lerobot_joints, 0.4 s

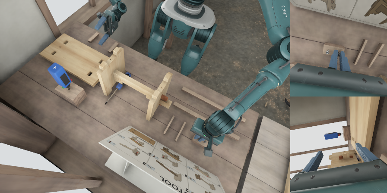R joints 1 72 -69 118 100 64 38, 370 -301 126, 99 10 -6, -5 -8 -100, 100. L joints 68 40 -90 59 83 -69 19, 551 339 44, 0 0 -100, -1 -100 0, 8. Torso joints 478. Base. Camera 835 196 750, -42 -19 -89, -51 86 6
{"right_j1.pos": 1.3, "right_j2.pos": 72.1, "right_j3.pos": -68.8, "right_j4.pos": 118.2, "right_j5.pos": 99.8, "right_j6.pos": 63.9, "right_j7.pos": 38.4, "right_grip.pos": 91, "left_j1.pos": 68.3, "left_j2.pos": 40.4, "left_j3.pos": -90.3, "left_j4.pos": 58.6, "left_j5.pos": 83.2, "left_j6.pos": -69.3, "left_j7.pos": 19.1, "left_grip.pos": 7, "t1.pos": 477.8, "forward.pos": 0.0, "left.pos": 0.0, "turn_left.pos": 0.0}

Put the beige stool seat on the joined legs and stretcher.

{"right_j1.pos": -0.4, "right_j2.pos": 76.3, "right_j3.pos": -68.5, "right_j4.pos": 109.6, "right_j5.pos": 99.4, "right_j6.pos": 62.4, "right_j7.pos": 49.2, "right_grip.pos": 91, "left_j1.pos": 68.3, "left_j2.pos": 40.4, "left_j3.pos": -90.3, "left_j4.pos": 58.6, "left_j5.pos": 83.2, "left_j6.pos": -69.3, "left_j7.pos": 19.1, "left_grip.pos": 0, "t1.pos": 477.6, "forward.pos": 0.2, "left.pos": 0.1, "turn_left.pos": 0.0}
